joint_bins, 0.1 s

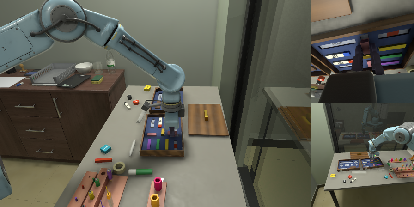R joints 12 65 -14 70 3 55 1, 665 -218 35, 0 0 -100, -72 -69 0, 14. Torso joints 506. Camera 241 -637 486, 56 66 -50, 74 -67 -6

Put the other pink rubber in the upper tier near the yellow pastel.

128 128 128 128 128 127 128 34 128
